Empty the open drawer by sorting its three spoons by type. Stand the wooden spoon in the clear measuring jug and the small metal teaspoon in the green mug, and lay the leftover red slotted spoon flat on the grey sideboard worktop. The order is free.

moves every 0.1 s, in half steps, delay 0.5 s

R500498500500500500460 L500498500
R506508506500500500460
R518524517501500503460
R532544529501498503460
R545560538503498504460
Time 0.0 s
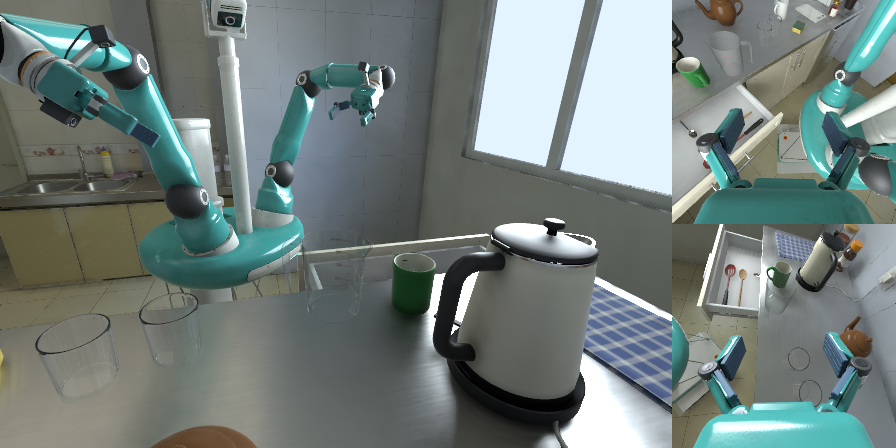C521 R427516381583556503523471407096e383486452 L507515494448551432417487554096e475489570

R553570542503498504460
R555574545503498504473
R554574547503498504500
R557574546
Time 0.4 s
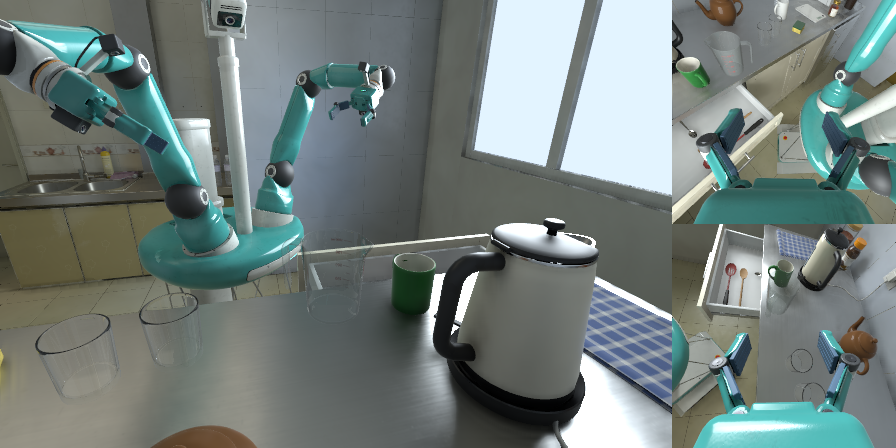C521 R431521385582557503524471407071e382486455 L507515494448551432417487554096e476489570

R560574546501498503500
R560572546503498504500
R561570546504500502500
R564570546504500502500
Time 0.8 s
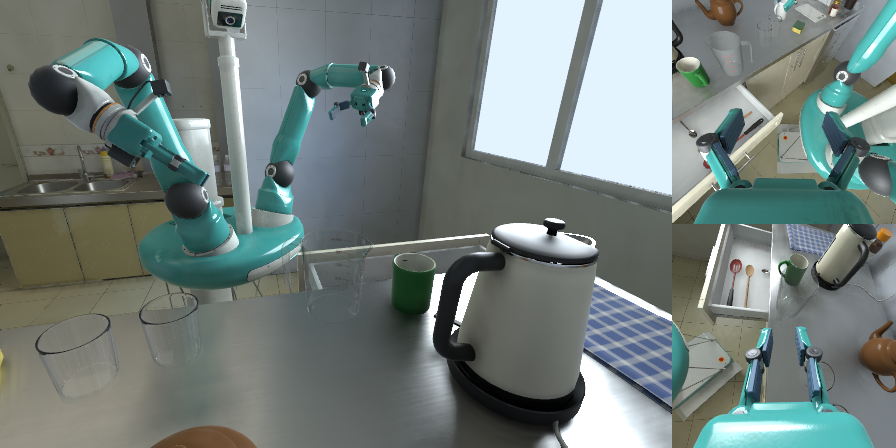C521 R443538394581559506526474407030e380486458 L507515494448551432417487554096e476489570

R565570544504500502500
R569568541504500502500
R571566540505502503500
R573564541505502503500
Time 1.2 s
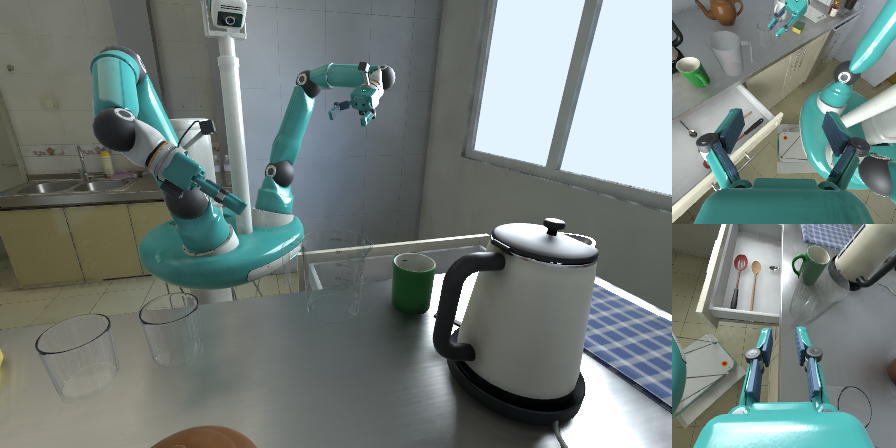C521 R457554404580560508527476407030e378486455 L507515494448551432417487554096e476489570

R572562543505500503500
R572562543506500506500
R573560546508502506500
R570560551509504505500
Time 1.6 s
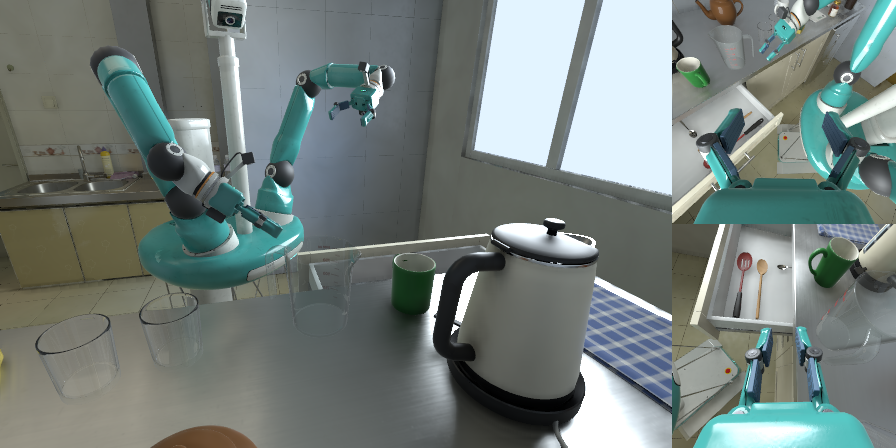C521 R472569413578561510528479406030e383488444 L507515494448551432417487554096e476489570

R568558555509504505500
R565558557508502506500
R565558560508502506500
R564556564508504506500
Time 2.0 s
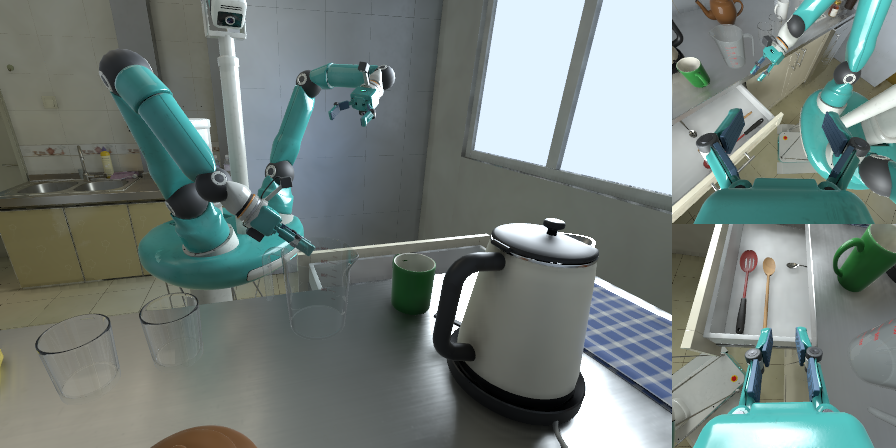C521 R487583423576564513528485405030e398492432 L507515494448551432417487554096e475489570

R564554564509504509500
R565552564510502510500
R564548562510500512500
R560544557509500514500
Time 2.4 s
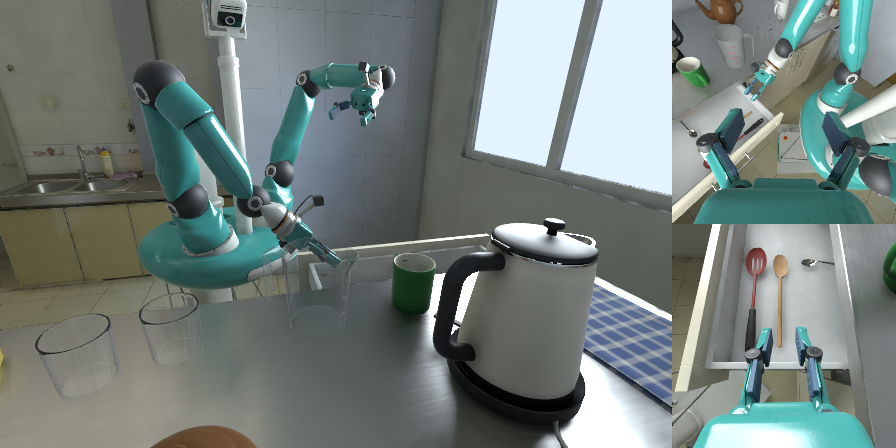C521 R501597436572567516528493404030e419498426 L507515494448551432417487554096e475489570

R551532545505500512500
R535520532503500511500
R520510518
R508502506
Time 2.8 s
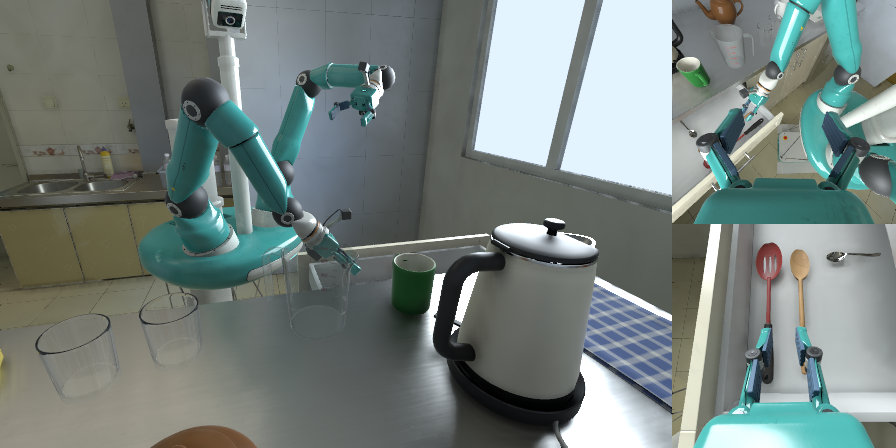C521 R515609450566572520527502404030e439506429 L507515494448551432417487554096e476489570

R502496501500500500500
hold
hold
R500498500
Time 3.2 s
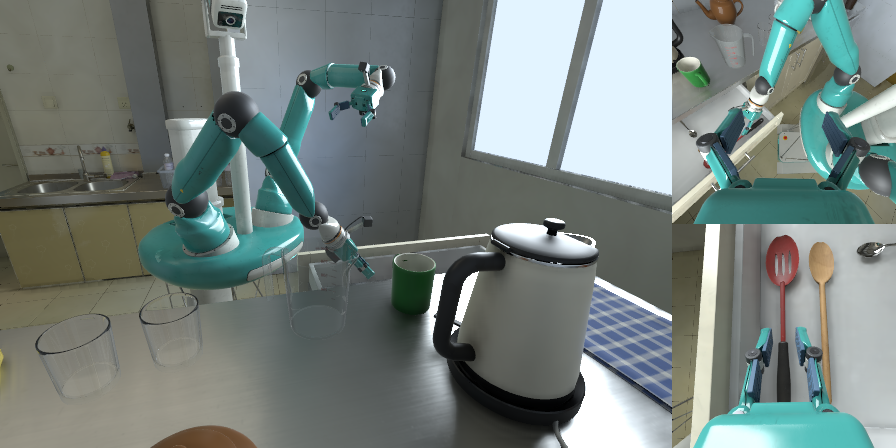C521 R523615457560577522527507404030e449510434 L507515494448551432417487554096e476489570

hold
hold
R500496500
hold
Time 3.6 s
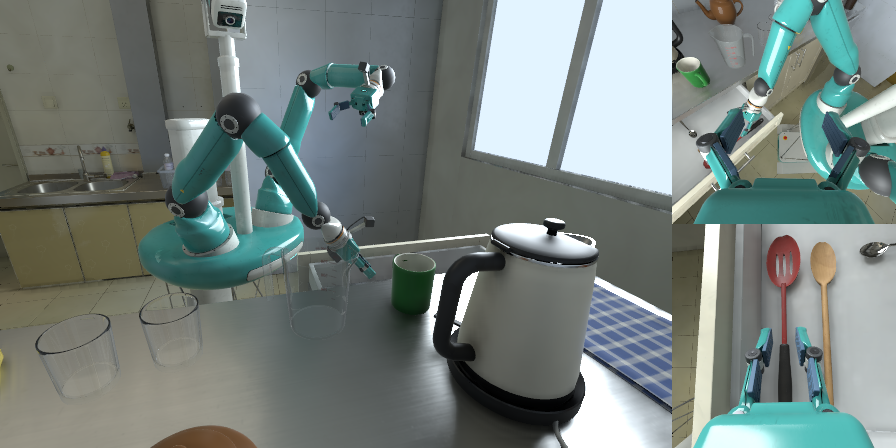C521 R523614458560577522527507404030e449510434 L507515494448551432417487554096e476489570

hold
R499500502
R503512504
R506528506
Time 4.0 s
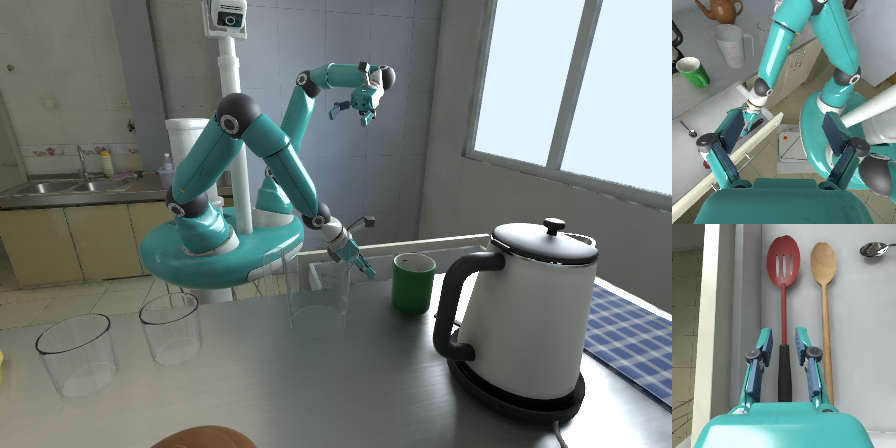C521 R523614457560577522527507404030e449510434 L507515494448551432417487554096e476489570

R510538507500502500500
R511538508501502498500
R512534507
R513526505
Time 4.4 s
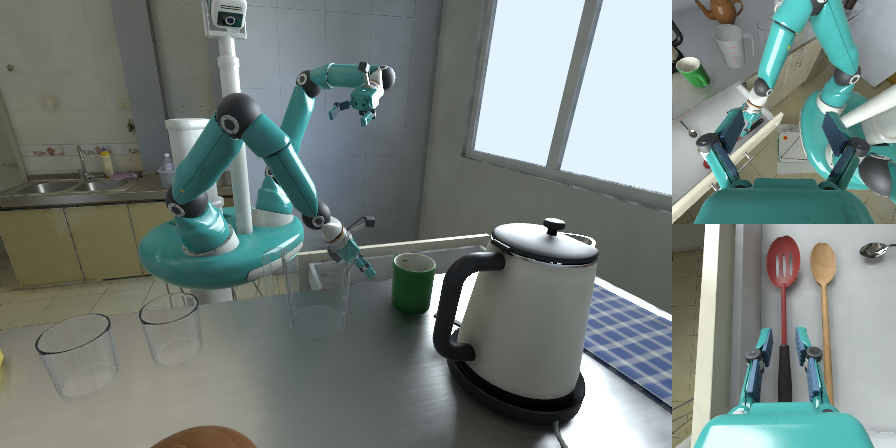C521 R524616458560577522527507404030e450511434 L507515494448551432417487554096e476489570

R509518505
R505512503
R502504501500500500500
R500500500
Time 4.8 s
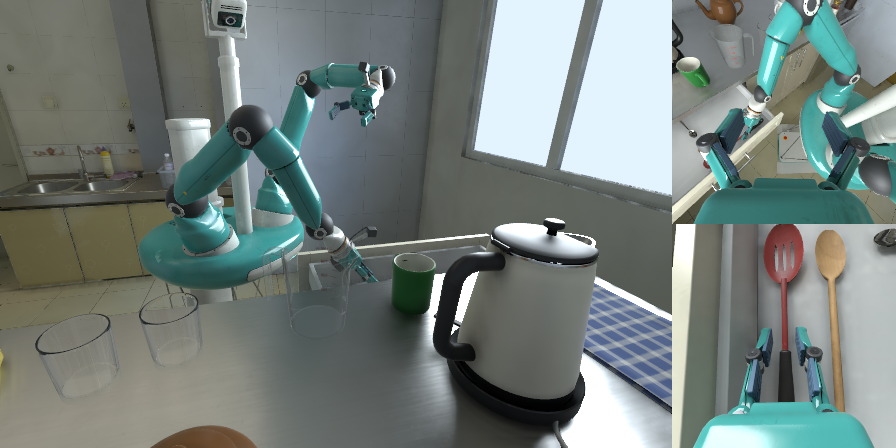C521 R526624459561576522526507404030e456518434 L507515494448551432417487554096e476489570

hold
R499498502500500500470
hold
hold
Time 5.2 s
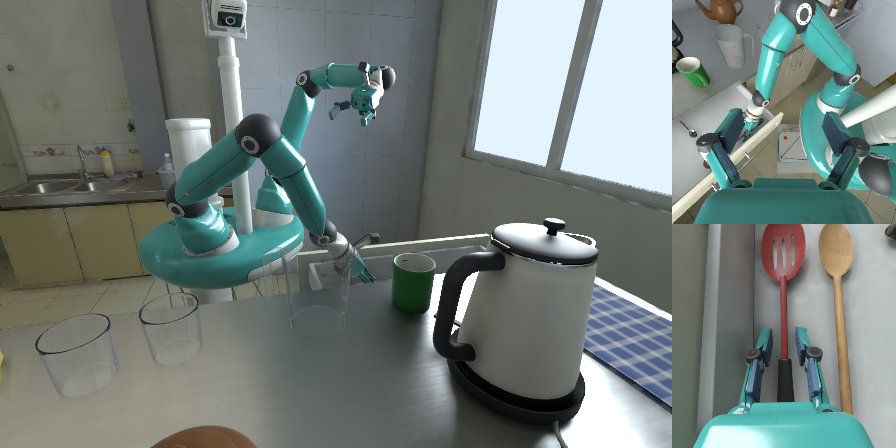C521 R528627460561576522526507404030e458520434 L507515494448551432417487554096e476489570

hold
hold
hold
hold
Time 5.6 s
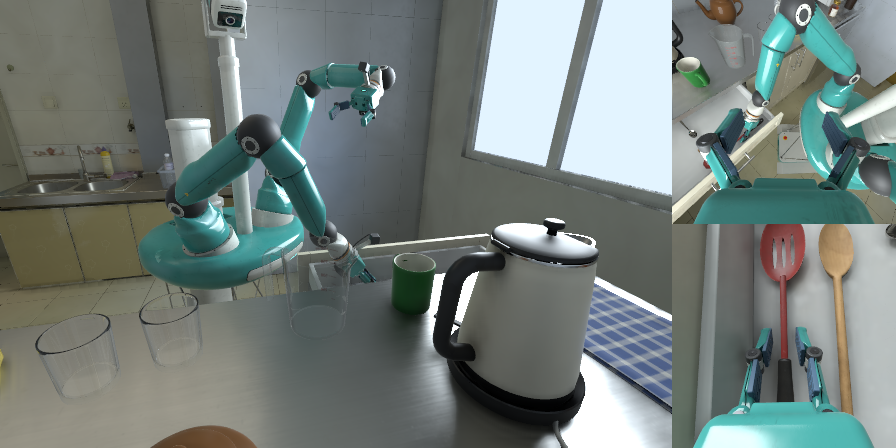C521 R528628460561576522526507404027e459521434 L507515494448551432417487554096e476489570

hold
R498484499
R497466496503500499500
R498446495505498496500
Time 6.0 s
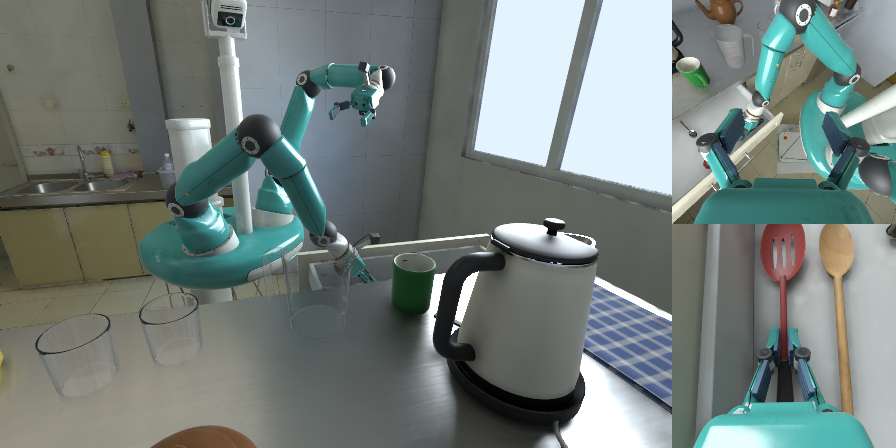C521 R528628460561576522526507404008e459521434 L507515494448551432417487554096e476489570

R500430491504498493500
R501414485506500489500
R501402480508502489500
R495400470509504487500
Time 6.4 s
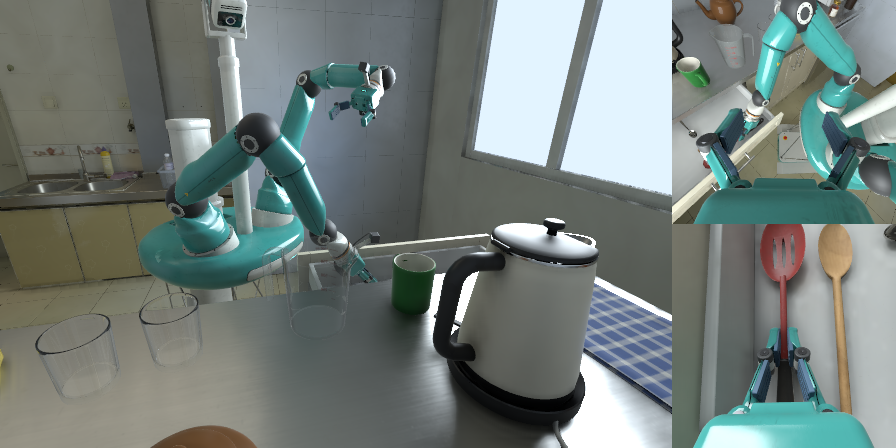C521 R528626460561576522526507404008e458520434 L507515494448551432417487554096e476489570

R491400461509504487500
R482404454511504488500
R474410447510506490500
R466418441508508493500
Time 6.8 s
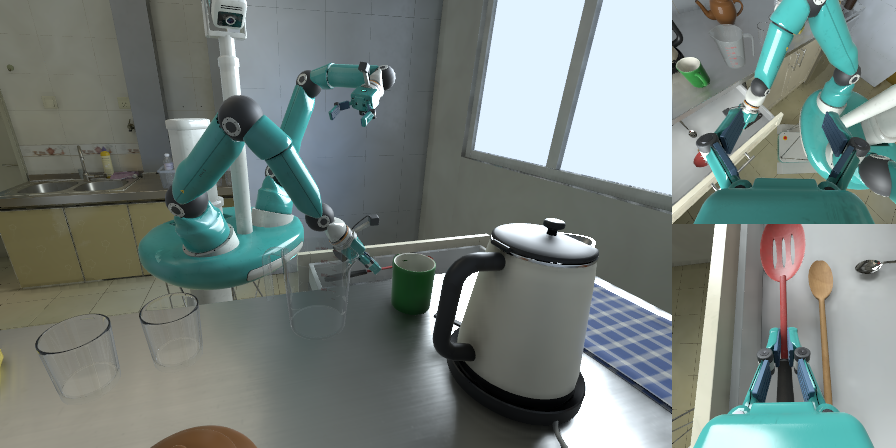C521 R528607456566571526527510404008e446509433 L507515494448551432417487554096e476489570

R462422436507508495500
R457426432505510496500
R455432428504512497500
R453436427504512497500
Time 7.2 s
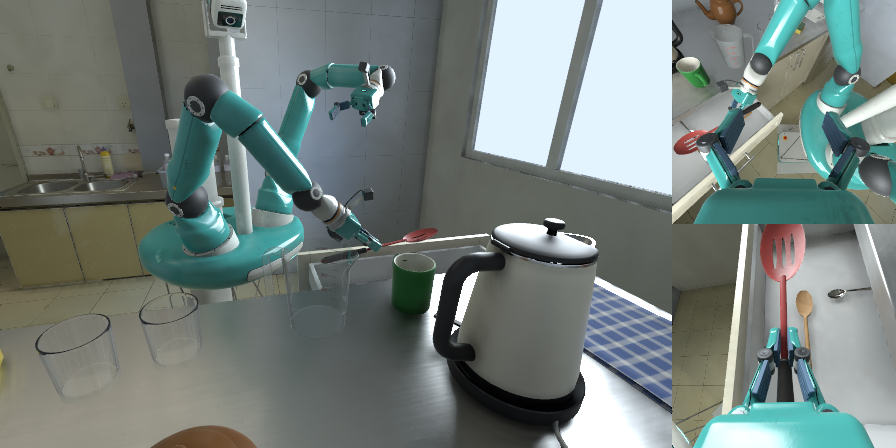C521 R524587446573562528524515404008e430500430 L507515494448551432417487554096e476489570

R451440426503512499500
R450444423504514502500
R449446421504514502500
R449448418501516503500
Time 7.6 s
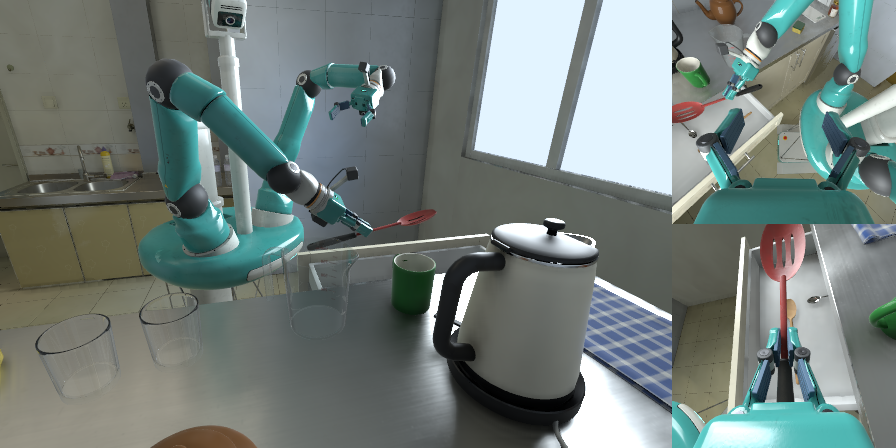C521 R515571432577559524517518403008e414494430 L507515494448551432417487554096e476489570

R449452418501516503500
R448456415501518503500
R449460414502518505500
R451466410502520505500
